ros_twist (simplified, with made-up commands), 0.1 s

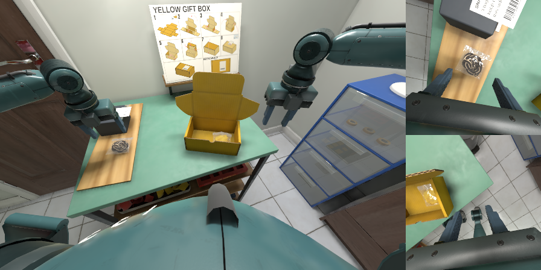R 463 -192 923, 0 0 -100, -3 -100 0, 50. L 410 375 871, 10 5 -99, 42 -91 -1, 84. Base. Head 6 47. Camera 108 8 1216, 68 7 -73, 10 -100 0

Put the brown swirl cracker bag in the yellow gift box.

right_twist: {linear: {x: 0.000, y: 0.000, z: 0.000}, angular: {x: 0.00, y: 0.00, z: 0.00}}
right_gripper: {position: 0.050}
left_twist: {linear: {x: 0.014, y: 0.012, z: -0.100}, angular: {x: 0.04, y: 0.05, z: -0.39}}
left_gripper: {position: 0.106}
cmd_vel: {linear: {x: 0.000, y: 0.000}, angular: {z: 0.00}}
head: {pan: 0.00, tilt: 0.00}
